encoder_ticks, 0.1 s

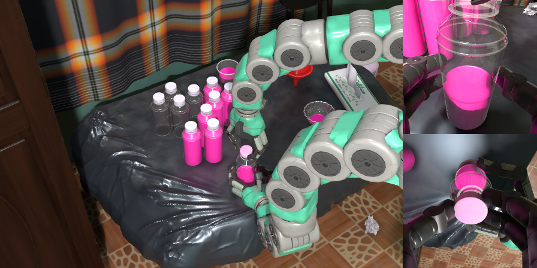R joints 8 32 -20 2 -4 26 -154, 747 63 153, -1 0 -100, -99 -12 1, 24, tips 0 -21 145, 12 19 145, -12 19 145. L joints -12 33 12 22 136 28 -93, 742 63 68, 82 -52 -24, -54 -84 0, 46, tips 0 32 145, 12 -31 146, -12 -32 146. Camera 177 814 1240, 47 -48 -74, -74 -67 -3
2141,2415,1818,2071,1999,2340,295,24,0,-21,145,12,19,145,-12,19,145,1907,2426,2189,2302,3591,2368,993,46,0,32,145,12,-31,146,-12,-32,146

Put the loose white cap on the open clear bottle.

2145,2413,1815,2075,2002,2337,297,9,0,3,134,12,1,140,-12,1,139,1907,2426,2189,2302,3590,2368,993,31,0,6,136,12,-10,141,-12,-11,141
